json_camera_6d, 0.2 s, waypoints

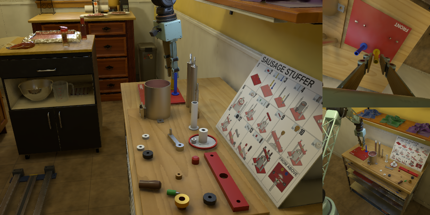R 54 -164 1376, 13 89 45, -42 -36 84, 30. Base. Camera 1378, -1 -91 -41
{"arm": {"position": [0.054, -0.164, 1.376], "rotation": [-0.900, 0.295, -0.321, -0.416, -0.360, 0.835], "gripper": 0.030}, "base": [0.000, 0.000, 0.000]}

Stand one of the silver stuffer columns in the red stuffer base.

{"arm": {"position": [0.049, -0.197, 1.359], "rotation": [-0.900, 0.293, -0.322, -0.415, -0.359, 0.836], "gripper": 0.030}, "base": [0.000, 0.000, 0.000]}
